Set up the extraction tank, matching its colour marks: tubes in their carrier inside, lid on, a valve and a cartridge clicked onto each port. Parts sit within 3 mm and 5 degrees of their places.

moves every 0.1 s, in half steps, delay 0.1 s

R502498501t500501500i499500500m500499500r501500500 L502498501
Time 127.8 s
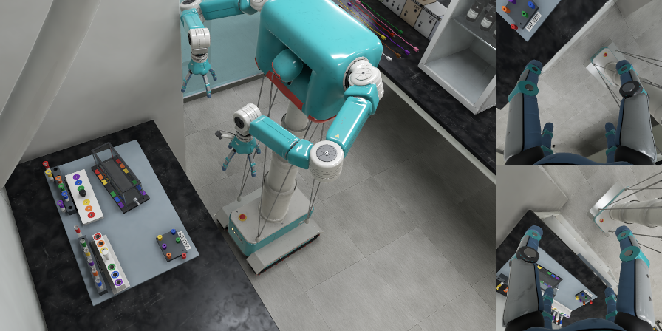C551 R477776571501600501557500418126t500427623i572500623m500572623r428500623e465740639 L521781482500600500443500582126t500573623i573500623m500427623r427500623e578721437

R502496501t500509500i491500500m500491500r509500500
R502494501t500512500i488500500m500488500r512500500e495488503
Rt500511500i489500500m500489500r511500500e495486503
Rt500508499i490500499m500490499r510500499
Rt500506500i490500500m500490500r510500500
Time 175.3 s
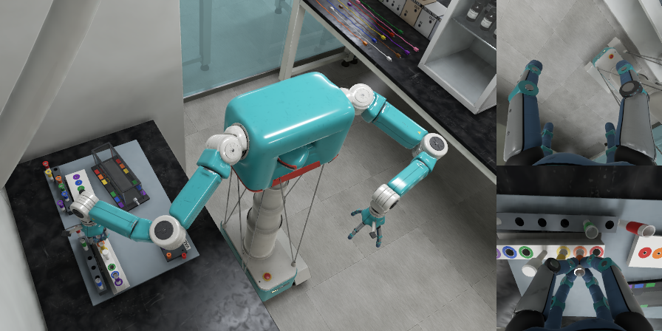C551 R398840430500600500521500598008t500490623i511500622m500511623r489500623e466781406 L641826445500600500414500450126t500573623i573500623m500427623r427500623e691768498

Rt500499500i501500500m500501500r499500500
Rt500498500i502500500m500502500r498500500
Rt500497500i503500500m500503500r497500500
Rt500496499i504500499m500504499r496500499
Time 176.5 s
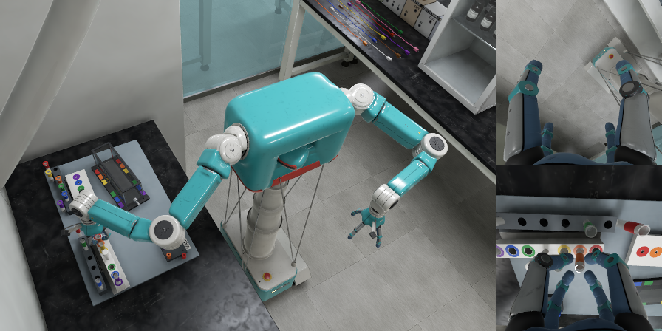C551 R397835429500600500521500598029t500479623i521500623m500521623r479500623e466779406 L641826445500600500414500450126t500573623i573500623m500427623r427500623e691768498

R432464481500506500500
R434490485500506500500
R457512490500504500500
R481512495
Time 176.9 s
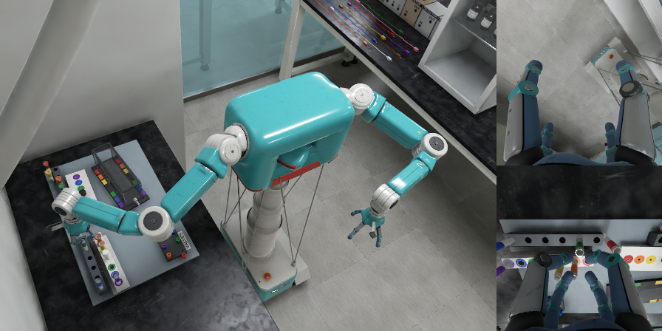C551 R385832426500600500525500597030t500479623i521500623m500522623r479500623e456776411 L641826445500600500414500450126t500573623i573500623m500427623r427500623e691768498

R495504499
hold
hold
R502514499e504524507
R503530498t500503500i497500500m500496500r504500500e507542512
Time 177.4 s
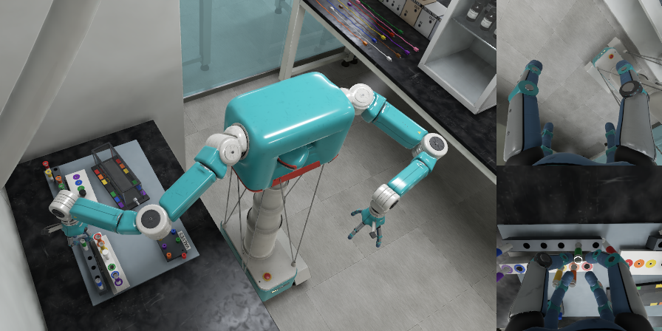C551 R384833426500600500525500597030t500479623i521500623m500522623r479500623e456776412 L641826445500600500414500450126t500573623i573500623m500427623r427500623e691768498

R503536501t500504500i496500500m500495500e506544515
R501532502r504500500e504538516
R501518502t500504500i496500500m500495500r505500500e502524512
Rt500504500i496500500m500495500r505500500
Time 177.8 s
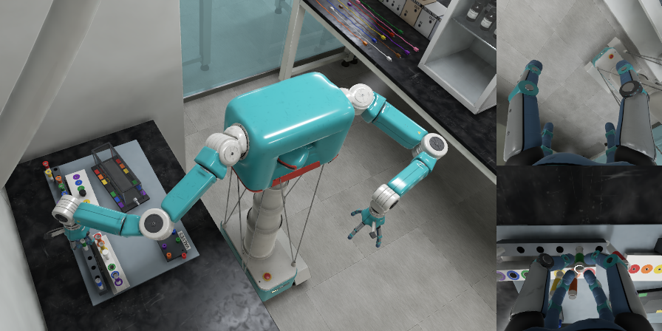C551 R385840425500600500525500597023t500482623i519500623m500518623r482500623e457785415 L641826445500600500414500450126t500573623i573500623m500427623r427500623e691768498

R498498501t500504500i496500500m500495500
Rt500504500i495500500m500495500r505500500
Rt500504500i495500500m500495500r505500500
Rt500504500i495500500m500495500r505500500
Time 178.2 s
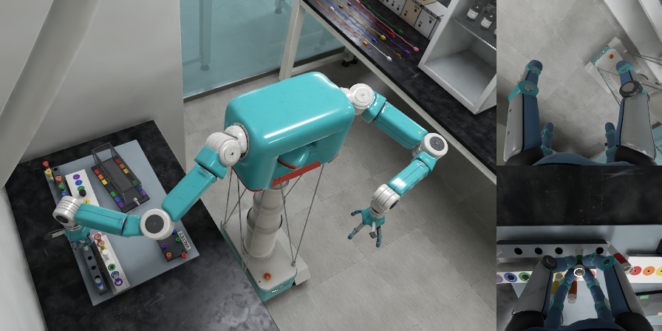C551 R385841425500600500525500597013t500486623i514500623m500513623r486500623e457786415 L641826445500600500414500450126t500573623i573500623m500427623r427500623e691768498

R500494500t500499500i499500500m500499500
R500476500t500504498i492500496m500492496r508500496
R500454500t500510494i485500491m500484490r515500491
R507434496t500514492i480500487m500480487r519500487
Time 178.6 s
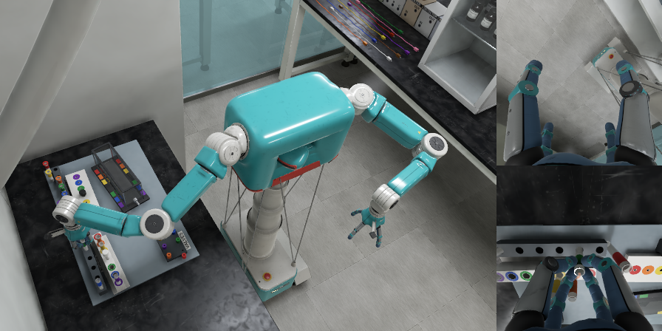C551 R385839425500600500525500597011t500487623i513500624m500512624r489500624e457785415 L641826445500600500414500450126t500573623i573500623m500427623r427500623e691768498

R517422490i481500488
R536418475500498500500
R556424461i482500489
R571436451500498500500e562460444
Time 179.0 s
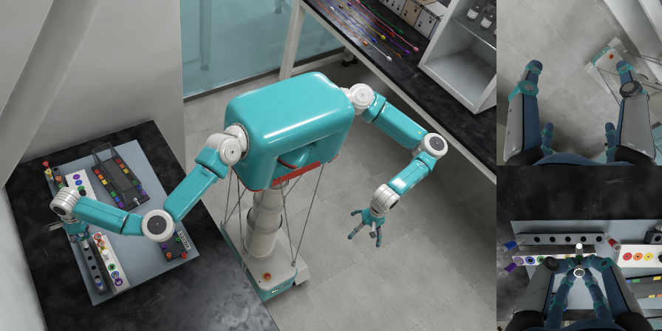C551 R391822421500600500524500597008t500489622i512500622m500510623r490500622e463778407 L641826445500600500414500450126t500573623i573500623m500427623r427500623e691768498

R577448449500498500500e574444440
R579468448500496500500e579454448
R574492451e578464460
R547530469e554488478
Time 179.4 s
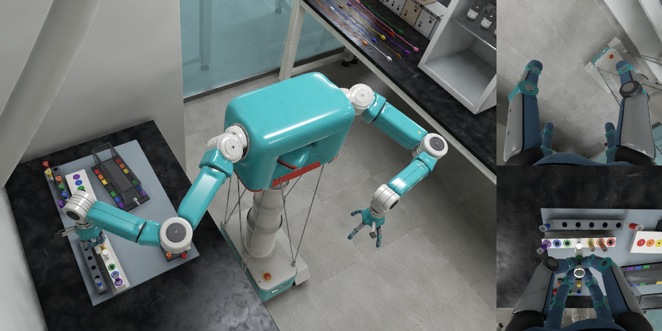C551 R407813410499600500522500598008t500489622i512500622m500510623r490500622e480768395 L641826445500600500414500450126t500573623i573500623m500427623r427500623e691768498

R520562486501498497500
R503566498
R498550501
R501526502
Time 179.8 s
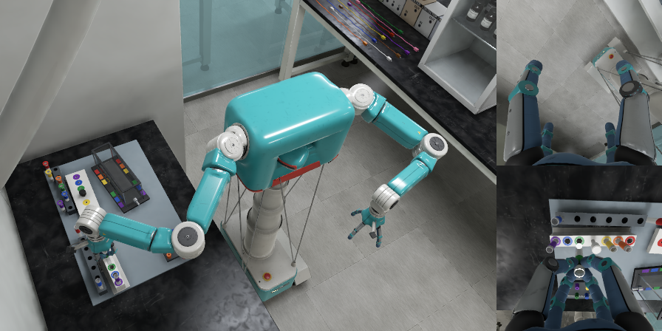C551 R412824407500600500521499598008t500489622i512500622m500510623r490500622e483771395 L641826445500600500414500450126t500573623i573500623m500427623r427500623e691768498

R501508502
hold
hold
hold
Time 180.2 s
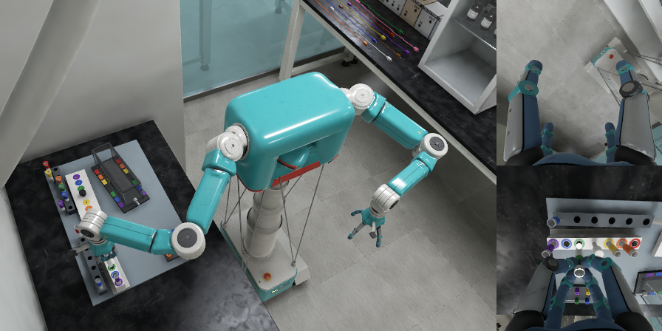C551 R412827407500600500521500598008t500489622i512500622m500510623r490500622e483772396 L641826445500600500414500450126t500573623i573500623m500427623r427500623e691768498

hold
hold
R498496501
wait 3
R501508502
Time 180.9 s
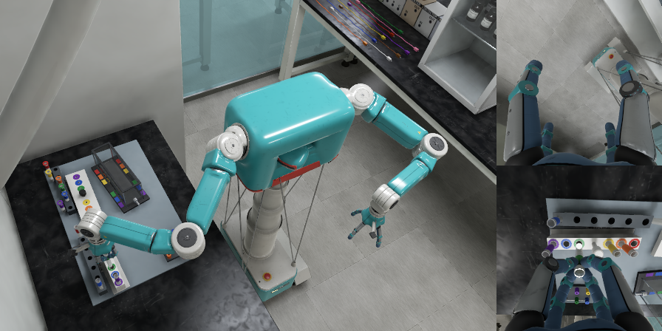C551 R412827407500600500521500598008t500489622i512500622m500510623r490500622e483772396 L641826445500600500414500450126t500573623i573500623m500427623r427500623e691768498

R502518503
R501524502
R500524500
R501528502
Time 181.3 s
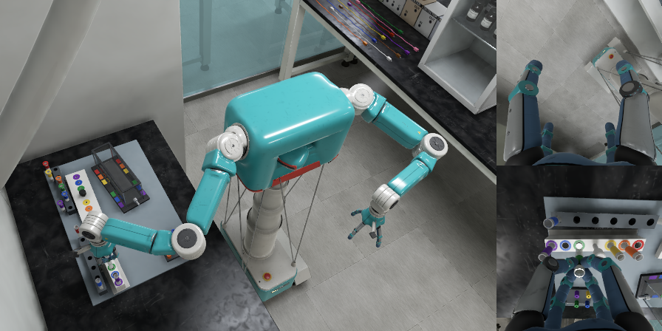C551 R412832407500600500521500598008t500489622i512500622m500510623r490500622e484774396 L641826445500600500414500450126t500573623i573500623m500427623r427500623e691768498

R501532502
R498532501i482499489m501482489r517499489
R500530500
R500518500
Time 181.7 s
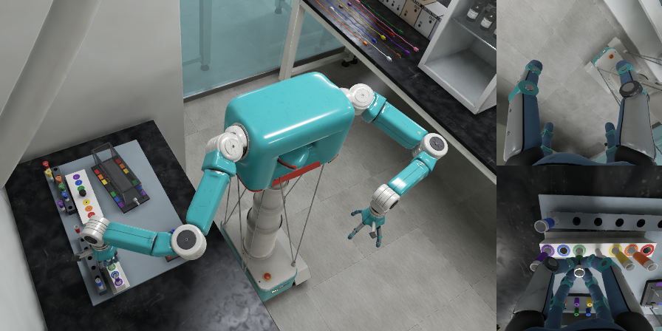C551 R412839407500600500521500598008t500489622i511500622m500510623r490500622e484778397 L641826445500600500414500450126t500573623i573500623m500427623r427500623e691768498

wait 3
Rt500506497i490499495m500491495r509499495
Rt500499500i499500500m500499500r501500500
Rt500498500i501500500m500501500r499500500
Rt500497500i503500500m500503500r498500500
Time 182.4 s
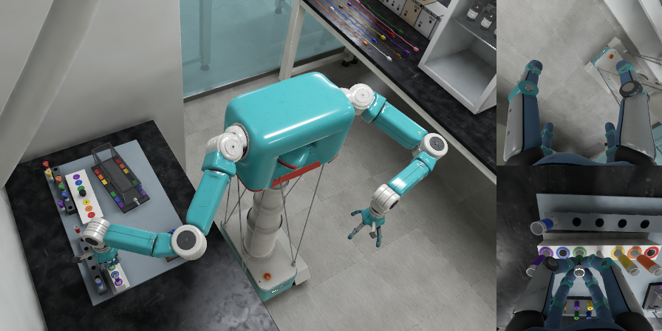C551 R412840407500600500521500598009t500488623i512500623m500511623r489500623e484778397 L641826445500600500414500450126t500573623i573500623m500427623r427500623e691768498

Rt500497499i503500499m500503499r497500499
Rt500498500
Rt500499500m500503500r497500500
Rt500499501i502500501m500503501r497500501
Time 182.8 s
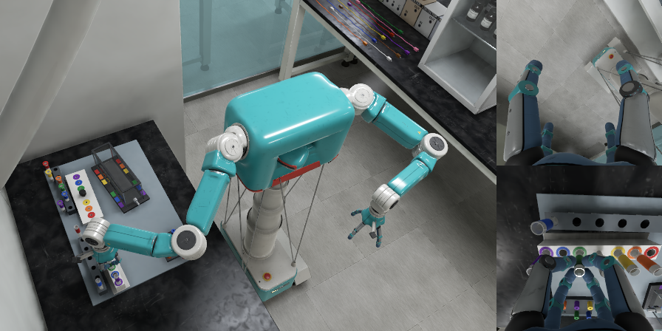C551 R412840407500600500521500598016t500484622i515500622m500514622r486500622e484778397 L641826445500600500414500450126t500573623i573500623m500427623r427500623e691768498

Rt500497501i503500501m500505501r495500501
Ri503500501
Rm500503500
Ri502500500
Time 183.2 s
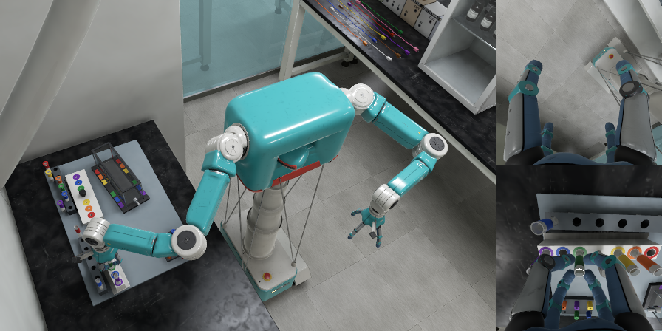C551 R412840407500600500521500598023t500481623i518500623m500519623r482500623e484778397 L641826445500600500414500450126t500573623i573500623m500427623r427500623e691768498

R499488503t500497500i504500500m500503500r497500500
R499468503
R495450491
R489440469500502500500i501500500
R481452446500504500500
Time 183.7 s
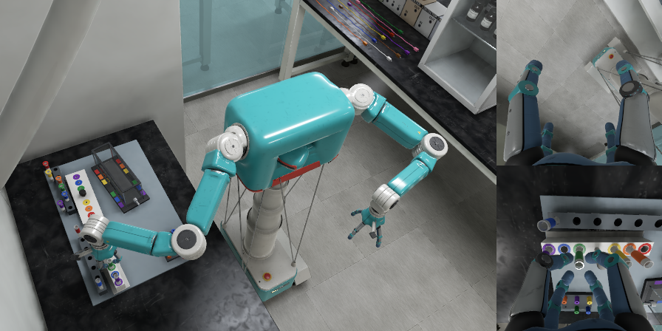C551 R412834407500600500522500598029t500479623i521500623m500521623r479500623e483775396 L641826445500600500414500450126t500573623i573500623m500427623r427500623e691768498

R472482426500506500500
R473510428
R482524453500504500500
R492522477
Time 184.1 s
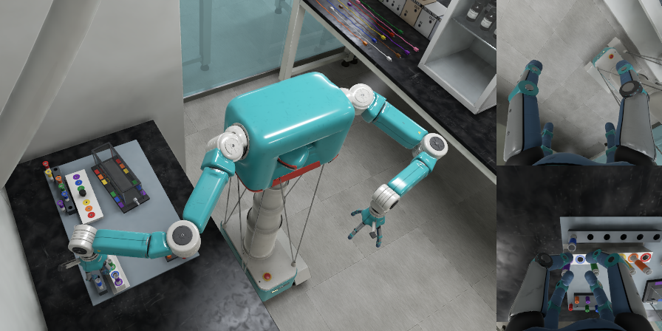C551 R407830393501600501525499597029t500479623i522500623m500521623r479500623e479771397 L641826445500600500414500450126t500573623i573500623m500427623r427500623e691768498

R496510493
R497500499498500501500
hold
R501498502
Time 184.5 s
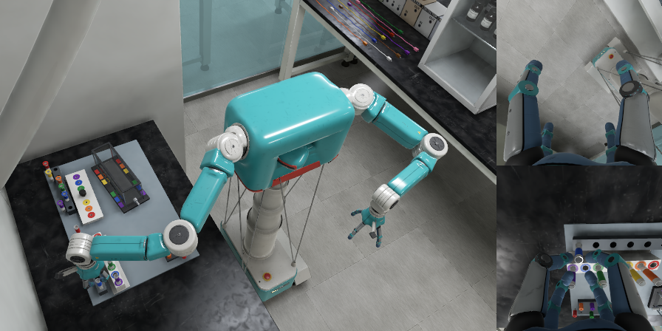C551 R406833390500600500526500597029t500479623i522500623m500521623r479500623e478772398 L641826445500600500414500450126t500573623i573500623m500427623r427500623e691768498

R503508501
R503522501
R501532502t500506500i495500500m500494500r505500500
R501534502
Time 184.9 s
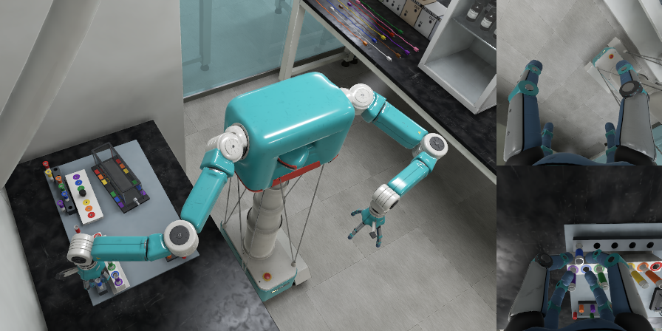C551 R406835390500600500526500597029t500479623i522500623m500521623r479500623e478774398 L641826445500600500414500450126t500573623i573500623m500427623r427500623e691768498

R501526502i495500500r505500500
Rt500506500i494500500m500494500r506500500
Rt500506500i494500500m500494500r506500500
Ri494500500m500494500r506500500
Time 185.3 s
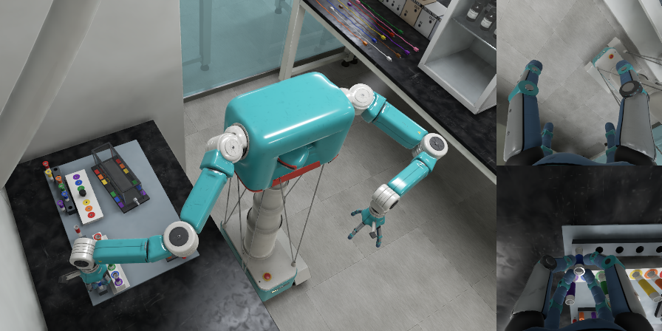C551 R406841390500600500526500597017t500485623i517500623m500516624r484500623e478776399 L641826445500600500414500450126t500573623i573500623m500427623r427500623e691768498

Rt500506500i494500500m500494500r506500500
Rt500501499m500499499r506500499
Rt500505497i494500497m500492496r506500497
R498490501t500510494i486500492m500484491r513500492
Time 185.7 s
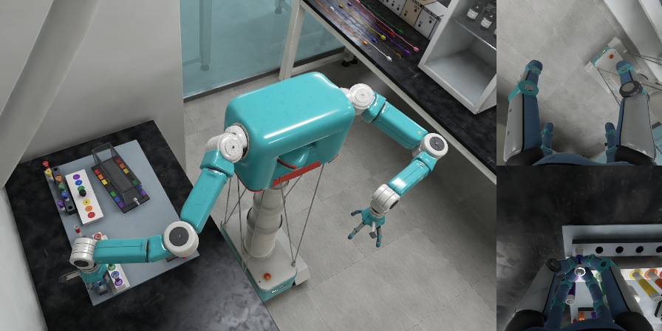C551 R406841390500600500526500597011t500489625i513500625m500513625r488500625e478776399 L641826445500600500414500450126t500573623i573500623m500427623r427500623e691768498

R498470501t500515491i480500486m500478486r519500487
R502446503500498500500i480500487r520500487
R508430509r519500488
R521432525500496500500
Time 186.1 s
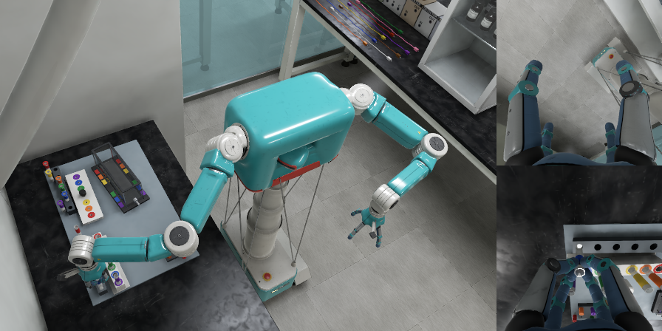C551 R407833390500600500525500597008t500490623i511500623m500511623r489500623e479772397 L641826445500600500414500450126t500573623i573500623m500427623r427500623e691768498

R541450548500494500500
R546478552
R533504539500496500500
R517516522
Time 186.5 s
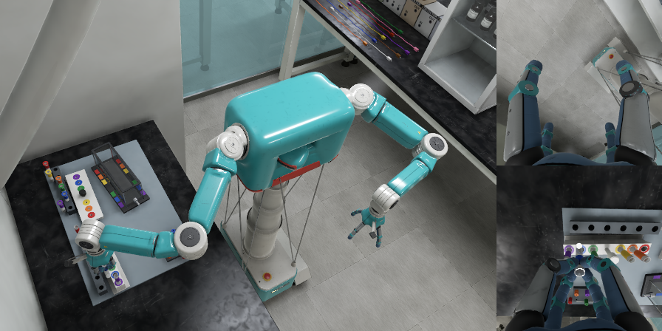C551 R415825399500600500522500598008t500490623i511500623m500511623r489500623e488770394 L642826445500600500414500450126t500573623i573500623m500427623r427500623e691768498

hold
hold
hold
R501508502
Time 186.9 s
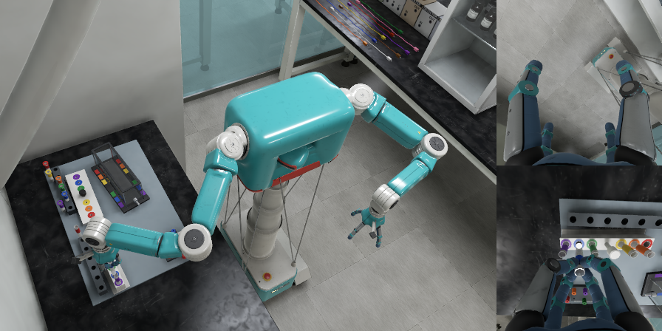C551 R416827401500600500521500598008t500490623i511500623m500511623r489500623e489771394 L641826445500600500414500450126t500573623i573500623m500427623r427500623e691768498

R503518501502500499500
R503522501
R500520500
R500526500
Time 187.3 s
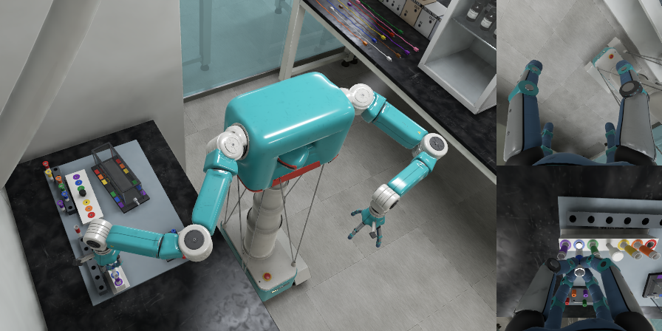C551 R417831401500600501521499598008t500490623i511500623m500511623r489500623e489772394 L641826445500600500414500450126t500573623i573500623m500427623r427500623e691768498

R500532500
R498532501
R498528501
R498516501
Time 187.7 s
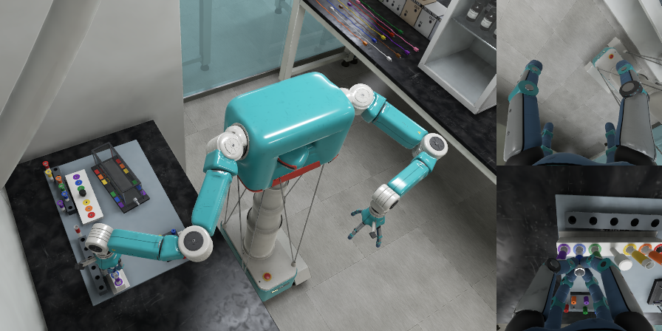C551 R417837400500600501521499598008t500490623i511500623m500511623r489500623e489775395 L641826445500600500414500450126t500573623i573500623m500427623r427500623e691768498

hold
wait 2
Rt500507497i490500495m500489495r510500495
Rt500499500i499500500m500499500r501500500
Rt500498500i501500500m500501500r499500500
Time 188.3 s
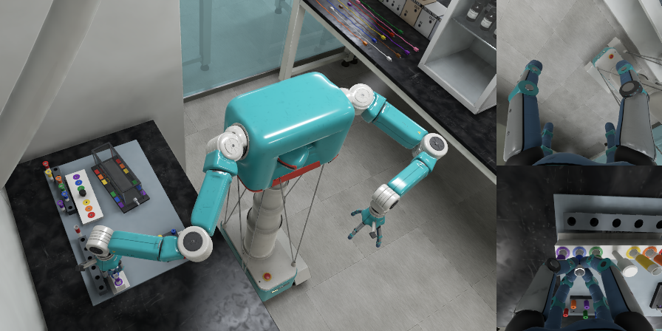C551 R416840400500600501521499598009t500489624i512500624m500512624r489500623e488777396 L641826445500600500414500450126t500573623i573500623m500427623r427500623e691768498

Rt500497500i502500500m500503500r497500500
Rt500497499i503500499m500504499r497500499
Rt500496499i505500499m500505499r495500499
Rt500496500
Ri503500500m500502500r497500500
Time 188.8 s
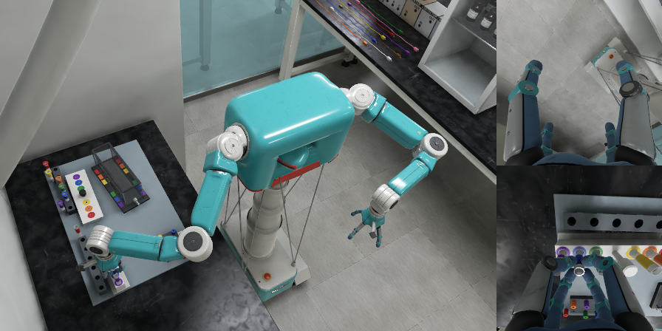C551 R416840400500600501521499598016t500485623i515500623m500515623r486500623e488777395 L641826445500600500414500450126t500573623i573500623m500427623r427500623e691768498

Rt500497500i503500500m500502500r497500500
hold
R501486502t500496500i504500500m500504500r496500500
R501466502
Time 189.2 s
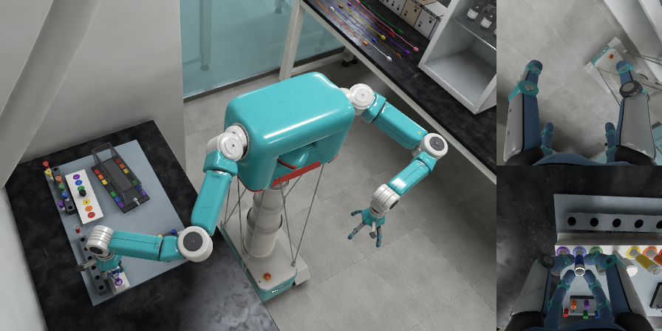C551 R416839400500600501521499598023t500481623i519500623m500518623r482500623e489776395 L641826445500600500414500450126t500573623i573500623m500427623r427500623e691768498

R486452512
R464448534500502500500
R443460553e440496516
R429480566500502500500
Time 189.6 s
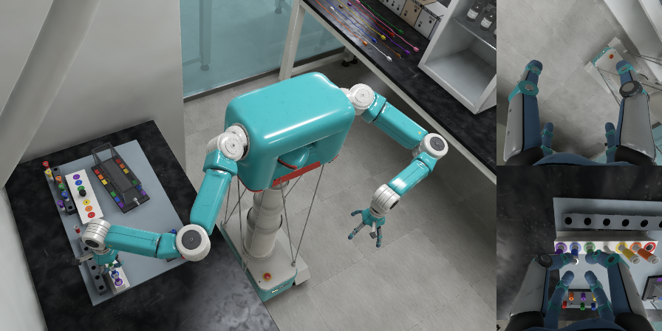C551 R412830405500600501522499598029t500479623i521500623m500521623r479500623e482773396 L642826445500600500414500450126t500573623i573500623m500427623r427500623e691768498

R423494571500502500500r499500500
R424498573498504501500
R422498574
R422500574500502500500
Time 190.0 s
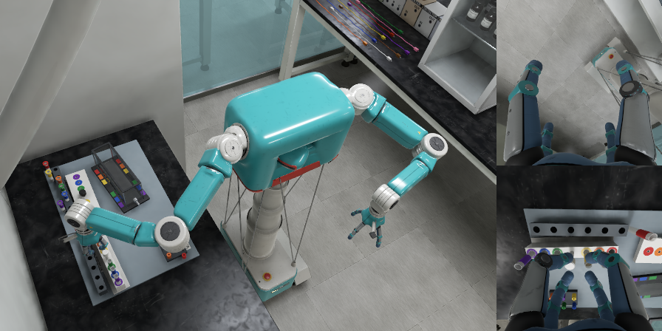C551 R396829420500600500524500597029t500479623i521500623m500521623r478500623e464774405 L641826445500600500414500450126t500573623i573500623m500427623r427500623e691768498

R424502573
R425504570500502500500e427516569
R437510559e441534570
R459520542500502500500e463538556
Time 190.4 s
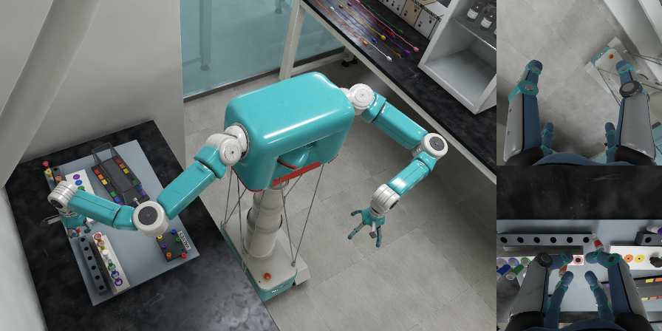C551 R381829433500600500525500597029t500479623i521500623m500522623r478500623e452775415 L641826445500600500414500450126t500573623i573500623m500427623r427500623e691768498

R481522523e482530533
hold
R498502501
hold
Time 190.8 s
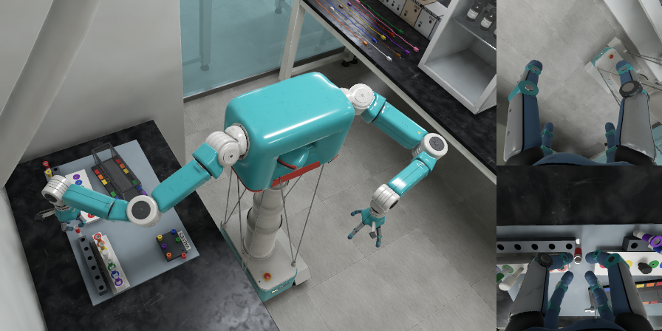C551 R376833439500600500525500597029t500479623i521500623m500522623r478500623e446781423 L641826445500600500414500450126t500573623i573500623m500427623r427500623e691768498

hold
hold
hold
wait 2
R504514500e506518503
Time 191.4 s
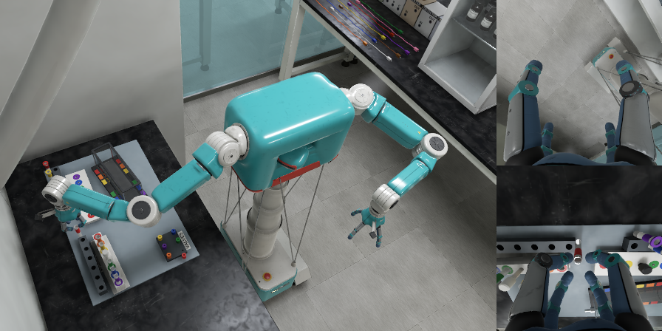C551 R375833439500600500525500597029t500479623i521500623m500522623r478500623e446781423 L641826445500600500414500450126t500573623i573500623m500427623r427500623e691768498

R506530499t500504500i496500500m500496500r503500500e510534510
R504536500t500505500m500495500r504500500e507540517
R501532502t500505500i496500500m500495500r504500500e505534518
R501520502t500505500i495500500m500495500r504500500e502520512
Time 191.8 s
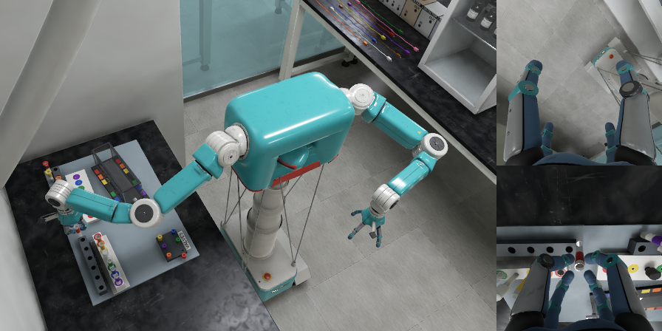C551 R376839439500600500525499597023t500482623i519500623m500519623r480500623e448786425 L641826445500600500414500450126t500573623i573500623m500427623r427500623e691768498

Rt500505500i495500500m500495500r504500500e501508506
R498498501t500505500i495500500m500495500r504500500
Rt500505500i495500500m500494500r505500500
Rt500505500i495500500m500494500r505500500
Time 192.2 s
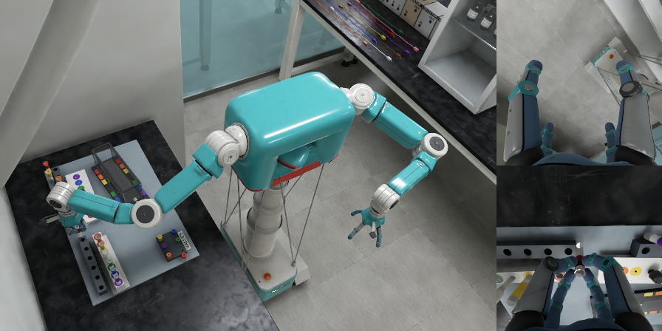C551 R376841439500600500525500597012t500488623i514500623m500513624r485500623e448789427 L641826445500600500414500450126t500573623i573500623m500427623r427500623e691768498

Rt500500499i495500500m500499499r505500500
R500494500t500499499i500500499r505500500
R500478500t500504498i495500498m500493497r503500499
R500456500t500511496i488500494m500486494r510500495e500494496
